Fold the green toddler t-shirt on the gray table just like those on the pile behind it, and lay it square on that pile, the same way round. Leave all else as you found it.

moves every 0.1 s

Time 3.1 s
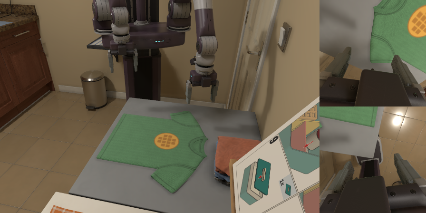C533 R459608486500600500401500484094e446488515 L542625451500600499401500484094e534517498

R500499501 L500499501
hold
R500500501500499500495 L499500502500501500495
R499502500 L499500502500503500500
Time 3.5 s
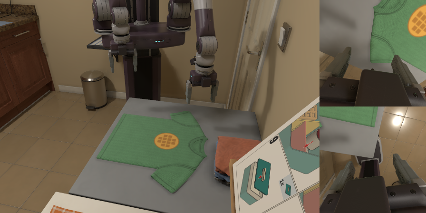C533 R459608486500600500401500483089e447488515 L541625451500600500401500485090e534517498

R499503499500498500497 L499501502500504500492
R500503499500496500500 L499502503500505500500
R500504499500495500500 L498502504500507500500
R500506498500495500500 L498502504500508500500
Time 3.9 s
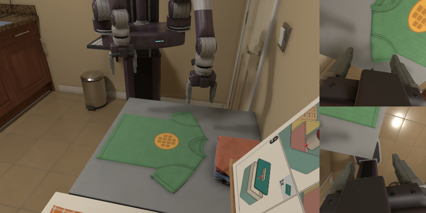C533 R459610486500600500402500478086e447489514 L541626452500600500400500494086e534517498

R500507498499495500495 L498503505500509500495
R500507497499494500500 L498504506500511500500
R500508497500492500500 L497504506500512500500
R500509496500492500500 L497505506500513500500
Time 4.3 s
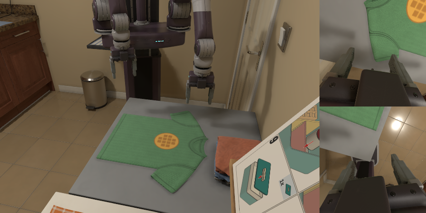C533 R459614484500600500405500468081e448492510 L540629454500600500401500510081e534517498

R500510496500492500495 L497505506500514500495
R500510496500491500500 L497506507500514500500
R501510496500490500500 L496506507499515500500
R501511496499490500500 L496506507500516500500
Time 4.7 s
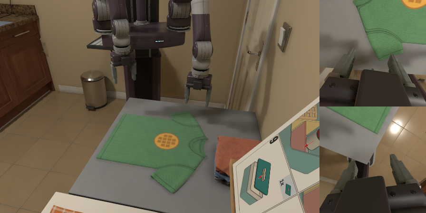C533 R460618482500600500410500456076e450496506 L539632456500600499405500532076e533518498

R500512495499490499495 L496506507500517500495
R500512495500489499500 L496507508500517500500
R500512494500489500497 L496507508500517500497
R500513495500489500500 L497507508500518500500
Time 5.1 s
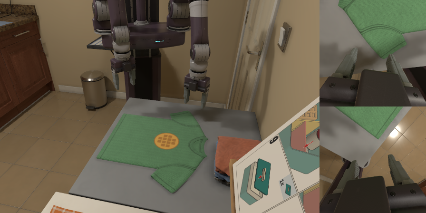C533 R460623479500600500418500443068e451500502 L537635459500600500415500552068e532519498

R501513495499489500500 L497507509500518500500
R501513495499489500500 L496507509500518500500
R500513494500489500495 L496507508500518500495
R500513494500489500500 L496507508500518500500
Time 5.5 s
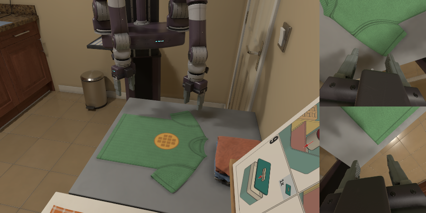C533 R460630476500600500429500429063e452506497 L536638462500600500435500576063e532521498

R500513494499488500500 L496507508500518500500
R500513495499488500500 L496507508500518500500
R500513495500489500495 L496507509500518500495
R501512494500490500500 L497507508500518500500
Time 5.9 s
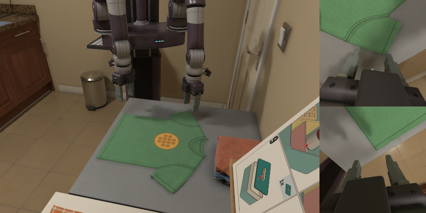C533 R460636474500600500443500418058e453511493 L534642466500600500457500590058e531522497

R501512495500490500500 L497507508500518500500
R501512495499489500500 L496507508500517500500
R500511495499490500495 L496506507500516500495
R500510496500491500500 L497506507500515500500
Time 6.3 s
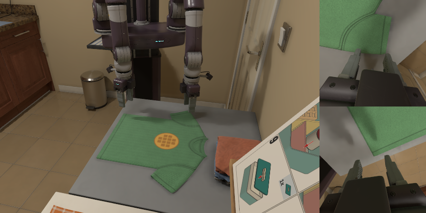C533 R461641471500600500454500411053e454517490 L533645468500600500478500598053e530524497

R500510496500491499497 L497506507500514500497
R500510496499491499500 L497505507500514500500
R500509496499492500500 L497505506500513500500
R500508497500493500500 L498504506500512500500
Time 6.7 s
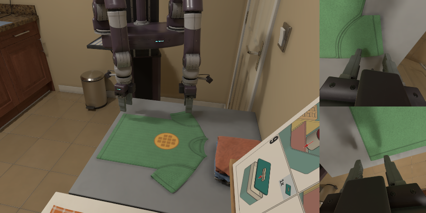C533 R461646469500600500467500405050e454521488 L532648471500600500501500600050e529525496

R501507497500493500495 L498504505500511501495
R500507497500494500500 L498503504499510501500
R500506498500495500500 L498503504499508500500
R500504498499496500500 L498502504500507500500
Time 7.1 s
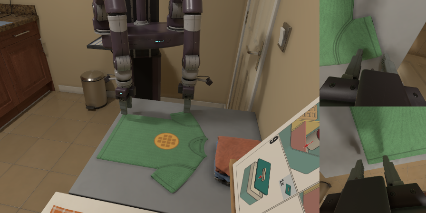C533 R461649467500600500476500403045e454524486 L531650472500600500515500599045e529527496

R500503499499496500495 L498502504500506500495
R500502500500497500500 L499501503500504500500
R500501500 L500500502500503500500
hold
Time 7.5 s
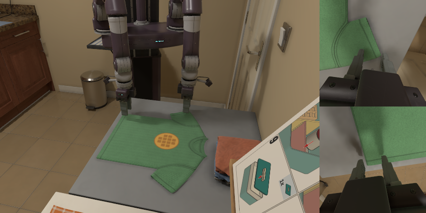C533 R461650467500600500479500402040e455526486 L531650473500600500521500598040e529527496

hold
hold
hold
L499499501
R499499502
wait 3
R500500500 L500500500
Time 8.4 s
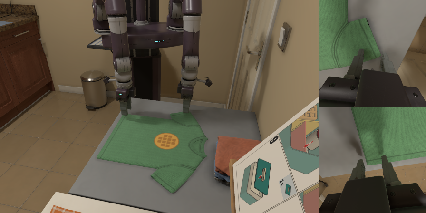C533 R461650467500600500479500402040e455526486 L531650473500600500521500598040e529527496

R500502500 L501502499
R499505499 L502504497
R499506499 L503506496
R499506499 L502506497
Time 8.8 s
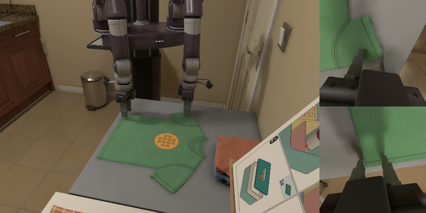C533 R461653467500600500479500402040e455528485 L532653472500600500521500598040e530529495

R499506500 L501505498
R499505500 L501505500
R499504501 L500505501
R500504501 L500504501
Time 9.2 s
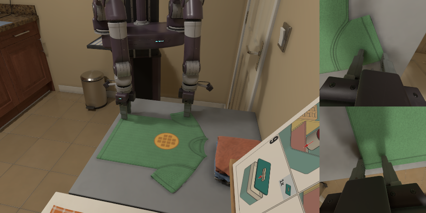C533 R461655466500600500479500402040e455530484 L532655471500600500521500598040e530532495

R500504501 L500503500
R500503501 L500503500
hold
R500500500
hold
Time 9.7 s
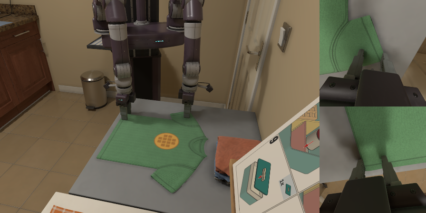C533 R461656466500600500479500402040e455531483 L532656471500600500521500598040e530533494

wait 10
R500501501 L500501501
R500501501500500500494 L500501501500500500494
R500501501
hold
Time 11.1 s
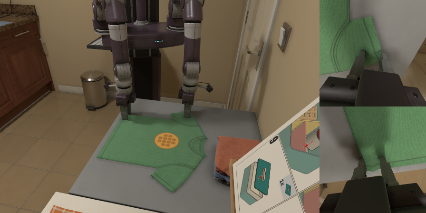C533 R461657466500600500479500402034e455532483 L532656471500600500521500598034e530533494

hold
hold
R499501501500499500495 L500501501500500500495
hold
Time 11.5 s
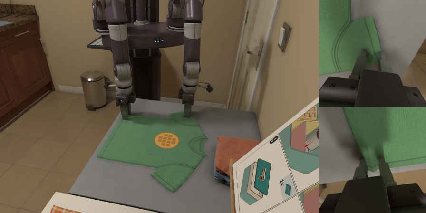C533 R461657466500600500479500402029e455532483 L532656471500600500521500598029e530533494

hold
hold
R500501502500501500495 L500501501500500499495
hold
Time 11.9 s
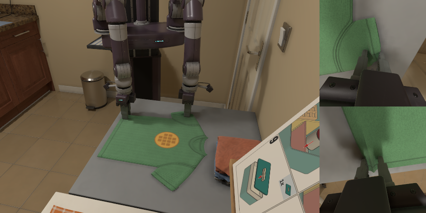C533 R461657466500600499479499402024e455532483 L532656471500600500521500598025e530533494

R500501502501500500500
hold
hold
hold
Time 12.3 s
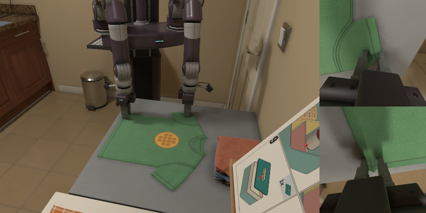C533 R461657466500600500479500402024e455532483 L532656471500600500521500598025e530533494

R499501501500500500495 L499501502500500500495
hold
R500501502 L500501501
hold
hold
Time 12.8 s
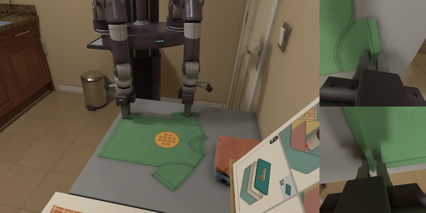C533 R461657466500600499479499402019e455532483 L532656471500600500521500598020e530533494

hold
R500501502501500500495 L500501501500500500494
hold
hold
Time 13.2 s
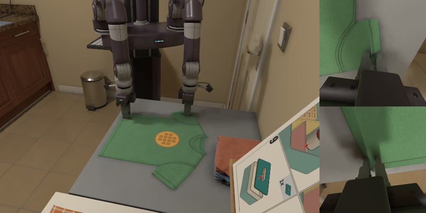C533 R461657466500600500479500402015e455532483 L532656471500600500521500598014e530533494

R499501501
R499501501500500500495 L500501501500500500496
hold
hold
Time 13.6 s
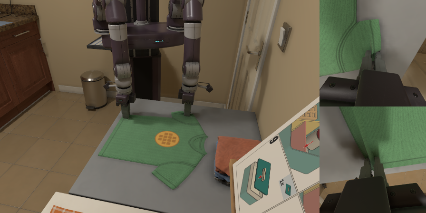C533 R461657466500600500479500402010e455532483 L532656471500600500521500598011e530533494

hold
R500501502500500500497 L500501502500500500497
hold
hold
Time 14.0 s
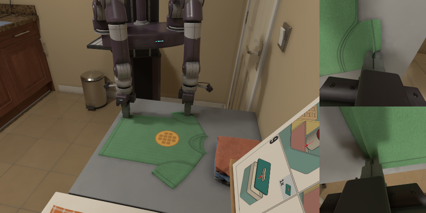C533 R461657466500600499479499402006e455532484 L532656471500600500521500598006e530533494

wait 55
R499500501 L499499501
R499498501 L499497500
R499496501 L499493500500499500495
R500494501500499500500 L499488499
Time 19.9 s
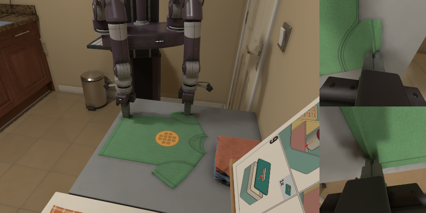C533 R461656466500600500479500402005e455531484 L532655471500600500521500598004e530532495

R499491500 L499485499500499500500
R499490500500499500500 L499483498
R499489500500499500500 L499483498500499500500
R499489500 L499482498500499500500
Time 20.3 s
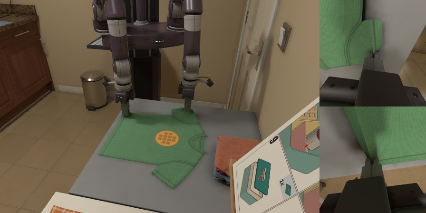C533 R460652466500600499481499402005e454527485 L532648469500600499519501598004e529526496

R499489499500499500500 L499482500501499500500
R499489500501498500500 L499482500501498500500
R499488500 L499482500500498500500
R499487499500498500500 L499482501500498500500
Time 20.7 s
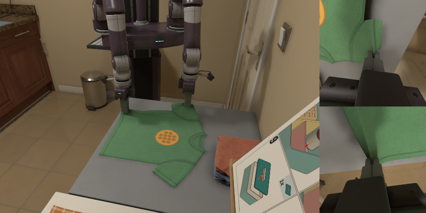C533 R460647465500600500483500401005e453523486 L531641469500600500517500599004e529520499

R499486499500497500500 L499481501500498500500
R499485499500497500500 L499480501500497500500
R499484499500497500500 L498479501500497500500
R499483498500497500500 L498477501501497500500
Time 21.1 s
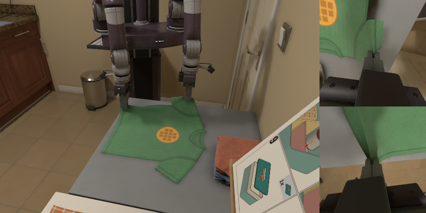C533 R460641464500600500487500401005e452518488 L531632469500600499513501599004e528513502

R499482498500496500500 L498476502501496500500
R498481498500496500500 L498476502500495500500
R498480499500496500500 L497476502500496500500
R498480499500496500500 L497475501500496500500
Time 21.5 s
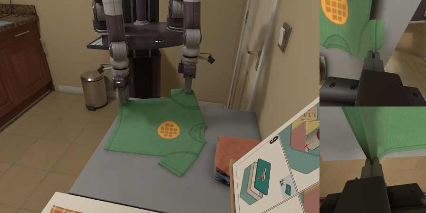C533 R459633463500600500493500400005e450512491 L530622470500600499507501600004e527506507

R499480498500495500500 L497474501501495500500
R499480497500495501500 L497475501501495500500
R499480498500495501500 L497475501500495500500
R499480498500495500500 L498476502500495500500
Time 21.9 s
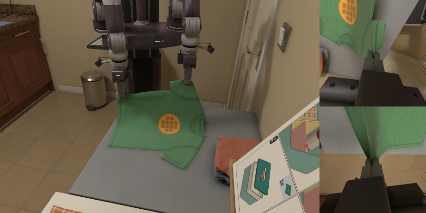C533 R459625462500600500500500400005e449506494 L529612469500600499500501600004e526499513

R498480498501495500500 L497476502501495500500
R498481498501496500500 L497477501500495500500
R499482498500496500500 L497478501500496500500
R499482498500496500500 L497480502501496500500
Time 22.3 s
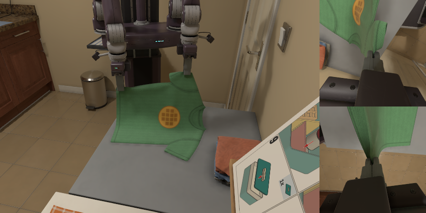C533 R458618461500600500506500400005e447501498 L528603470500600499494501600004e526494518

R499484499500496500500 L498480501500496500500
R498485499500496500500 L498482501500496500500
R498487499500497500500 L498484501500496500500
R499488499500497500500 L498486501500497500500
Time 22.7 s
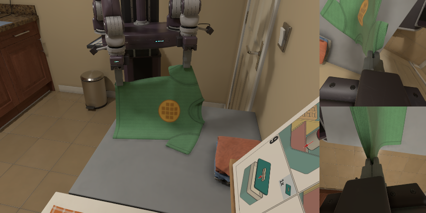C533 R458611460500600500512500401005e446497500 L526594470500600500488500599004e525490522

R500490500 L498488501500498500500
R499492500500498500500 L499490502501498500500
R499494500 L499493501
R500496500500499500500 L500496501500499500500
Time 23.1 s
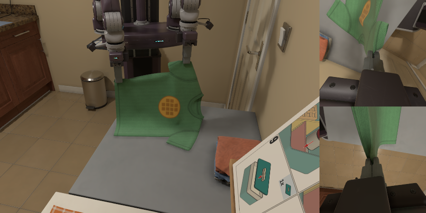C533 R457607460500600500515500401005e445496502 L526590470500600500485500599004e525489524

R500498501 L500498501
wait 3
R500499501
hold
R500498501 L500498501
R500494501e500495499 L500494501e500495499
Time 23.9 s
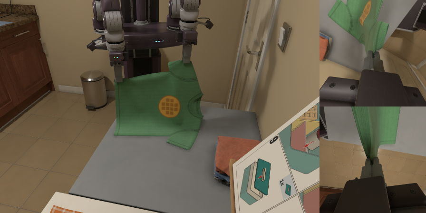C533 R457607460500600500516500401005e445495502 L526590470500600500485500599004e525488524

R500488501e501489499 L500489501e500489498
R500483501e501484498 L500483501e500483498
R499479501e500480499 L499479502e500479499
R499474501e500476500 L499474501e500476500
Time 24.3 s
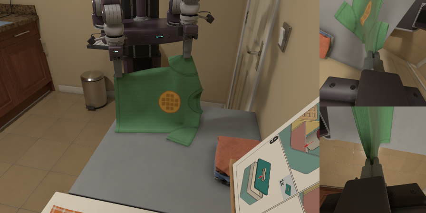C533 R457600459500600500516500401005e445489502 L526583470500600500485500599004e525482524

R500470501e500474502 L500470501e500475502
R500472501e500475502 L500471501e500476502
R500476501e500478500 L500475501e500478500
R500478501e500479499 L500478501e500479499
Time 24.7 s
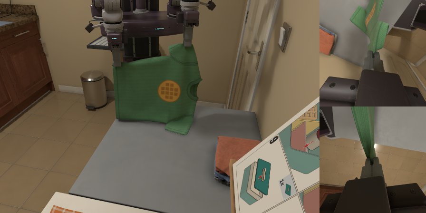C533 R457589460500600500516500401005e445478503 L526572470500600500485500599004e525471525

R500478501e500479499 L500478501e500479499
R500477501e500479500 L500477501e500478499
R500477501e500479500 L500477501e500478499
R500479501e501479498 L500479502e500479498
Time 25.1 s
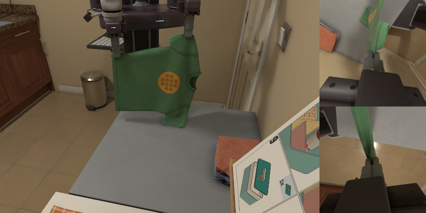C533 R458579459500600500516500401005e445469503 L526562470500600500485500599004e525462525

R499478502e500478498 L500478502e500479499
R499477501e500478499 L500477501e500478499
R500477501e500478500 L500477501e500478499
R500477501e501479499 L499477501e500478499
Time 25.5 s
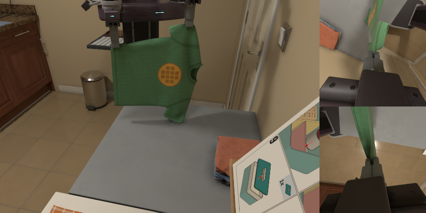C533 R457570459500600500516500401005e445459503 L526553470500600500485500599004e525452525

R500477501e500478499 L499477501e500478499
R500477501e500478499 L500477501e500478499
R500478501e500479499 L500478502e500479499
R500481501e501481498 L500481502e500480498
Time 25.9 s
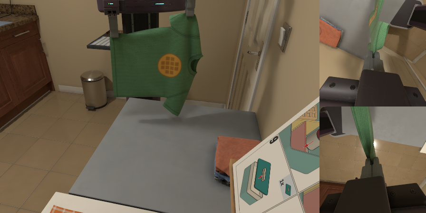C533 R458561459500600500516500401005e445450503 L526544470500600500485500599004e525443525

R499486502e501484496 L500486501e500484496
R499492502 L500492501e500491497
R500496501
hold
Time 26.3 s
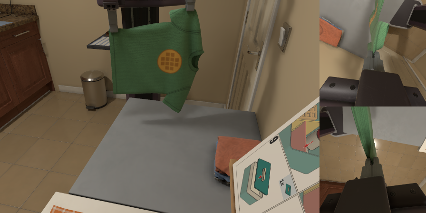C533 R457557460500600500516500401005e445445502 L526540470500600500485500599004e525438524

R500498501
hold
hold
hold
hold
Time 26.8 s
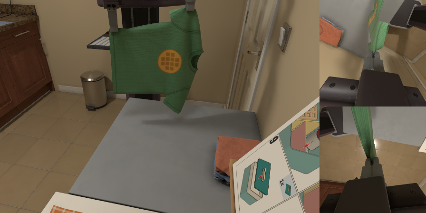C533 R457557460500600500516500401005e445445502 L526540470500600500485500599004e525438524

hold
hold
hold
hold
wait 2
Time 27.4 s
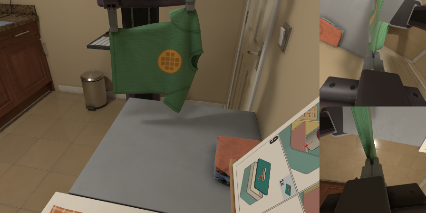C533 R457557460500600500516500401005e445445502 L526540470500600500485500599004e525438524

B498495506
B496485517
B492474530
B489464543
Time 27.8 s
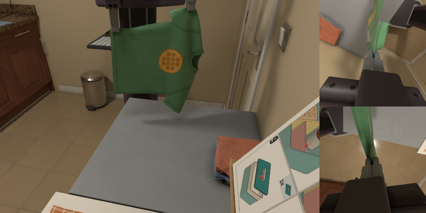C533 R458557459500600500520500402005e442445501 L526540473499600500480500598004e521438527

B487454554
B486446562
B485440569
B484436574
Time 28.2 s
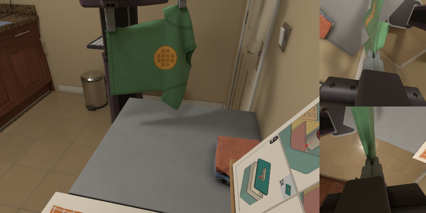C533 R454557460500600500537500407005e433445498 L519540486500600500463500593004e506438537

B484435575
B484436574
B484439571
B485445565
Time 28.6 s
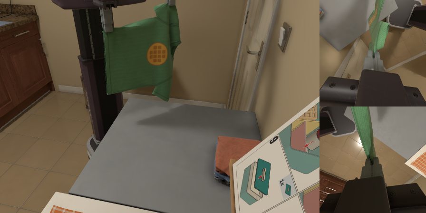C533 R452557459500600500556500417005e423446492 L509540498500600500444500583004e485438546

B487452556
B489460546
B492470535
B495482522
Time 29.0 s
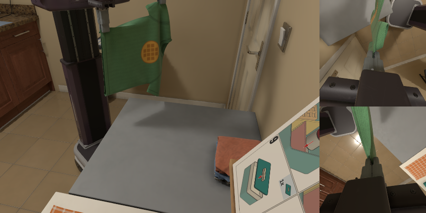C533 R449557458500600500568500426005e417445487 L500540505500600500433500574004e471438550

B498492510
B501494506
B505487512
B509477521
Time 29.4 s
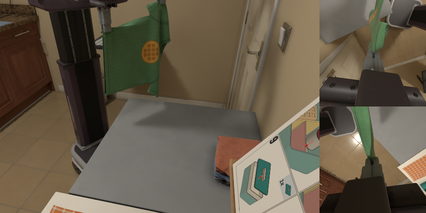C533 R452557458500600500570500429005e416445485 L501540507500600500430500572004e468438549

B512468530
B515460537
B518452544
B521446551
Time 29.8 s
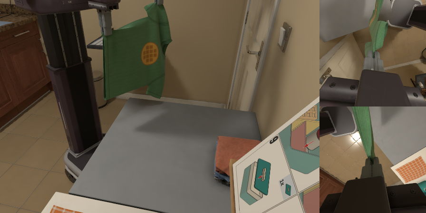C533 R454557447500600500577500436005e417445471 L498540501500600500423500564004e462438540

B523442556
B525438559
B526436561
L499499499 B526435562
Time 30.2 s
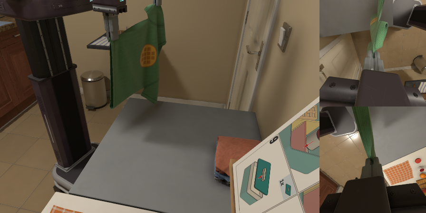C533 R462557433500600500587500451005e422445449 L497540493500600500413500550004e454438525

B526435561
B525437559
B524440556
B522445552
